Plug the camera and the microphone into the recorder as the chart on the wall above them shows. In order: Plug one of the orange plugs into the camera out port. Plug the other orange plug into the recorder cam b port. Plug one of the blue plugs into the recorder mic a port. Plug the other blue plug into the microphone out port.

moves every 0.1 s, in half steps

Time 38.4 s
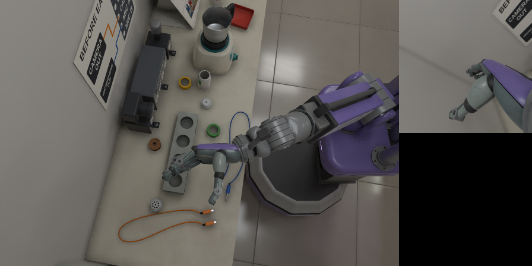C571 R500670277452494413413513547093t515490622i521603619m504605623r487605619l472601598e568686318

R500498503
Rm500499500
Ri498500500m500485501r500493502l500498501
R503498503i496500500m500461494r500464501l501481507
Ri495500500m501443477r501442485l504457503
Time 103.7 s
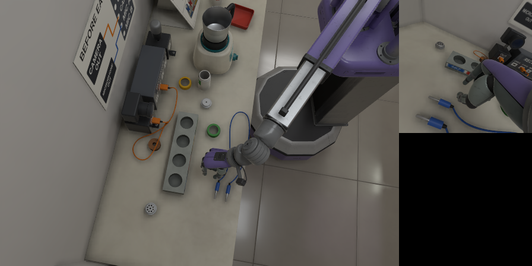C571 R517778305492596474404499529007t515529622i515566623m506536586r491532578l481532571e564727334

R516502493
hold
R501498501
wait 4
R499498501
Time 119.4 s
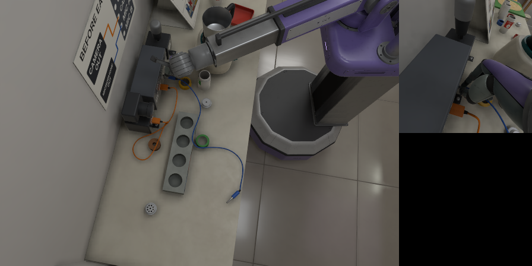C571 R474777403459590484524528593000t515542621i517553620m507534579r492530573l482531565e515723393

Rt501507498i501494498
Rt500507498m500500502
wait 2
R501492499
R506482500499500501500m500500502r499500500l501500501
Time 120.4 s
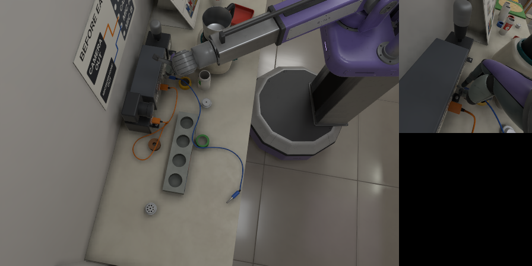C571 R477774402458589483522528594000t515537622i516559622m507535582r492531576l482532568e519720393

R535498496501490501500m500501505r500500502
R528498497499492501500
R517498500t500499500i500501500
R508498500500498500500
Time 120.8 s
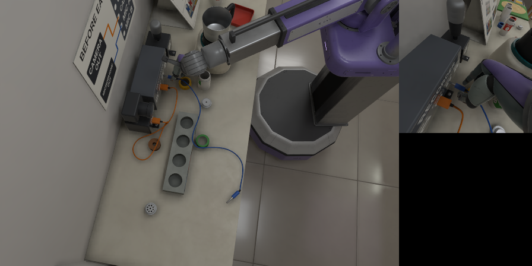C571 R483774401458589481516528595004t515531622i515565623m507536586r492531578l482532570e526720394

hold
hold
hold
R501510510
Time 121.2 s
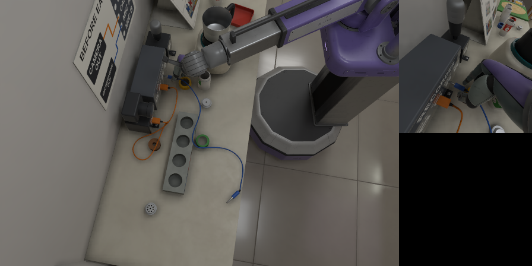C571 R483774401458589481516528595005t515531622i515565623m507536586r492531578l482532570e526720393

R501520513499502499500
R501522510
R501516501500500500500
R501514499
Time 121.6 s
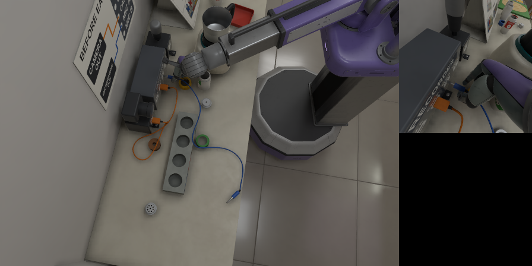C571 R483778402459589481516528595005t515531622i515565623m507536586r492531578l482532570e525724394

R500512497
hold
R501502501
Rt500502500i500498500
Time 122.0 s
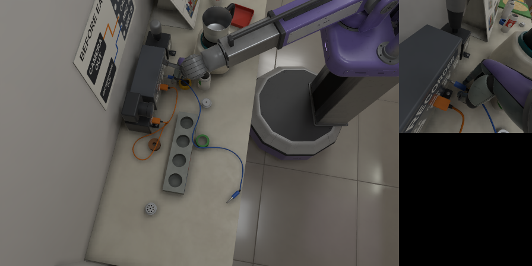C571 R483780401459589481516528595005t515531622i515565623m507536586r492531578l482532570e525725394

R501498501t500505500i501495499
hold
Rt500505500
Rt500500499i499506501
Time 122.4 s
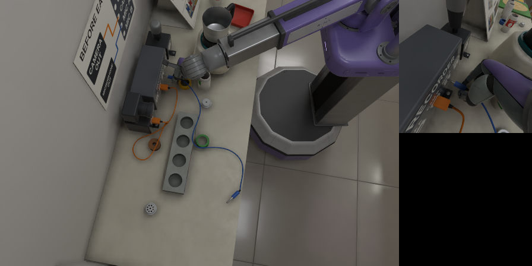C571 R483780401459589481516528595000t515535622i516561622m507536586r492531578l482532570e525725394

Rt501511496i501494499m500499498r500499497l501500499
Rt503522490i503481494m500498496r500499496l501499496
Rt504529485i505470488m500498496r500499496l502499496
Rm500498496r500499496l502499496
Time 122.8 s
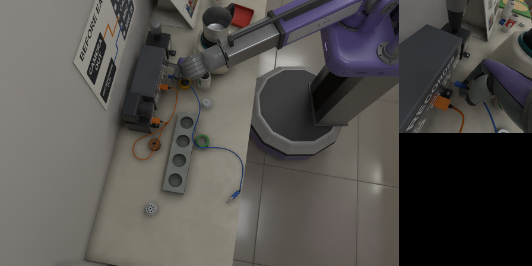C571 R483780401459589481516528595000t516539620i517560622m507534583r492530575l483531566e525725394

Rt504529485i505471488m500498496r500499496l502500496
Rm500499496r500499496l501499496
Rm500499496r500499496l501499496
Rm500499496r500499496l500499496
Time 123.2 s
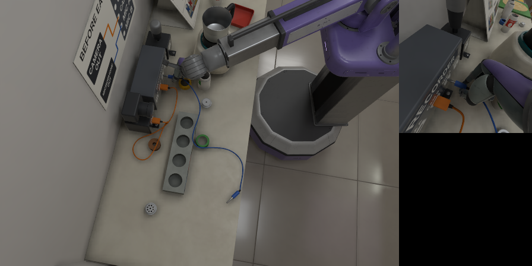C571 R483780401459589481516528595000t515539621i516561622m506533578r492529571l484530561e525725394

Rm500499496r500499496
Rm500499496r500499496l500500498
Rt505531483i506468486m500499496r500500496
R501496501500502494500t506532481i507466484m500499496l500501499
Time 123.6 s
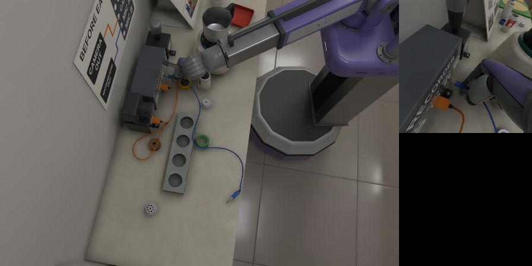C571 R483780401459589481516528595000t515539621i516561622m507532574r492528567l483530558e525725394

R501494501499502490500t506533480r500500497l500501499
R499492501497502489500m500500497r500500497
R497492503497502489500
R494494503499502493500
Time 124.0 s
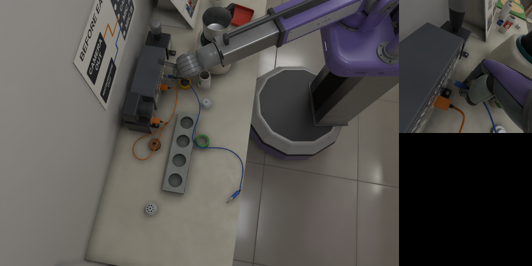C571 R482779401466592480520528594000t515539621i516561622m507532570r492528565l483531556e521723394

R493498504
R493498504
R492498503
R490498501
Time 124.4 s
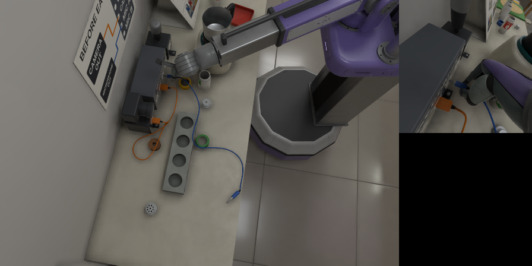C571 R481779401466592481521527594000t514540621i516561622m507532570r492528564l483531556e519723394

R489498503
R492498503500502500500
R494498503500504500500
R496498501
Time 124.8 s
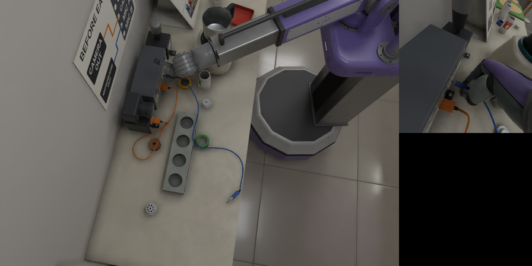C571 R480779401466592481523527594000t514540621i516561622m507532570r492528564l483531556e517723394

hold
hold
R492498500499506499500
R484498499500512497500
R483498500500510497500
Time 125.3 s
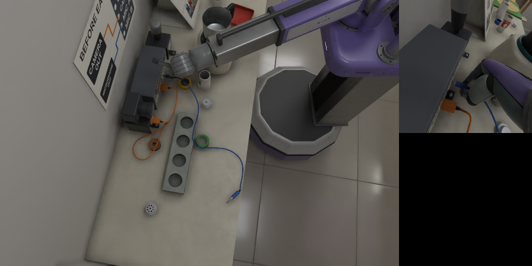C571 R479779401467593482527527592000t513540620i516561622m507532570r492528564l483531556e515723393

R484498504
R486498506499502501500
R486496503t511531481i507465484m500501500
R484496501
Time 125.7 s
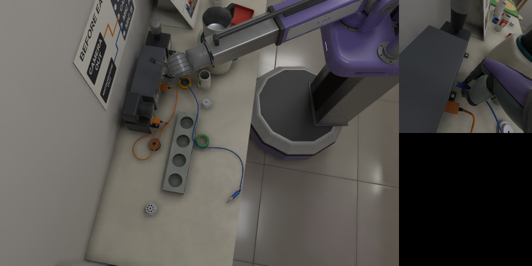C571 R478779401467593483530527591000t510541620i516561622m507532570r492528564l483531556e513723393

R484496499
R486496500t513531481
R486498500
R483500503
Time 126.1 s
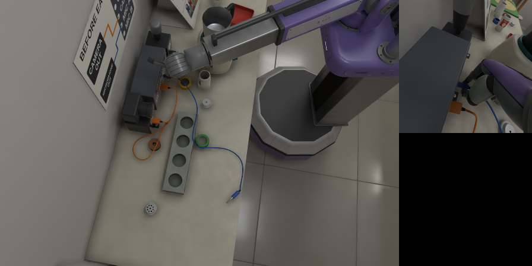C571 R477779401467593483530527591000t511542620i516562622m507533570r492528564l483531556e511723393

R482500504
R483498506
R482496504t514530482
Rt509530482
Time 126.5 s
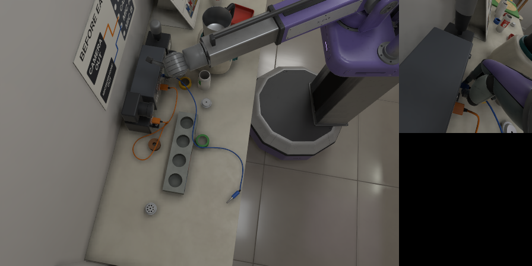C571 R475779402467593483530527591000t510542619i516562622m507533570r492528564l483531556e510723393

hold
hold
hold
hold
R497498506
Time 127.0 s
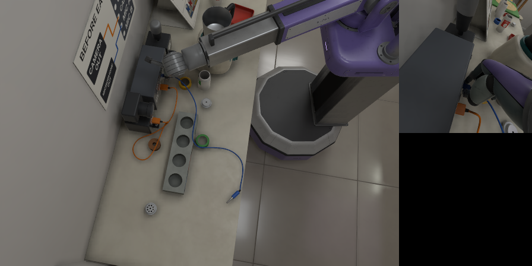C571 R475779402467593483530527591000t507542619i516563622m507533570r492528564l483531556e509723393

R503500508500500500500t510523488i505472489
R506500508t503509497i501490498
R509500508t499501499i499501500r500500501
Rt499501499i499502500r500500501
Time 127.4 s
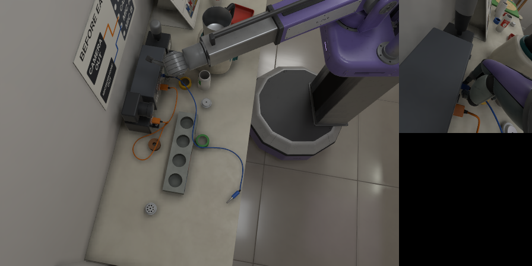C571 R476779403467593483530527591000t508539620i516561622m507533570r492528565l483531557e511723394

Ri499503500r500500499
Rt500503498i500503500r500500499
Rt500501499i500504501
Rt500501498
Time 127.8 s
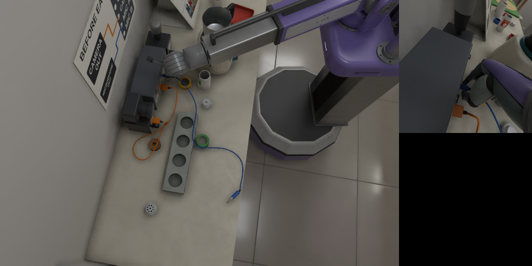C571 R476779403467593483530527591000t508537620i516565622m507533570r492528565l483531557e511723394

Ri500501500
R503494503i500498500
R507486501
R511476500t500503499
